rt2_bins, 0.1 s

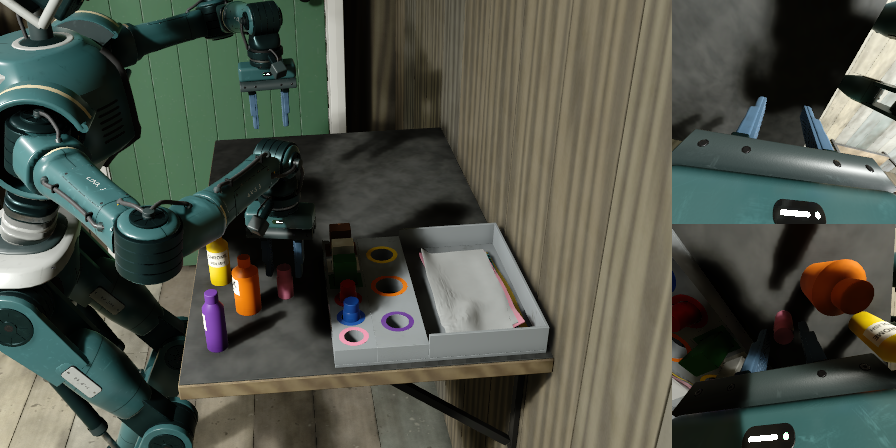R 410 -227 874, -1 0 -100, -98 22 1, 40. L 407 128 1005, 0 0 -100, -100 -4 0, 49. Base. Camera 405 -1355 1608, 7 86 -50, 99 -10 -3

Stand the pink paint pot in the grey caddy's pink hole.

0 128 128 128 128 128 128 174 128 128 128 128 128 128 142 128 128 128
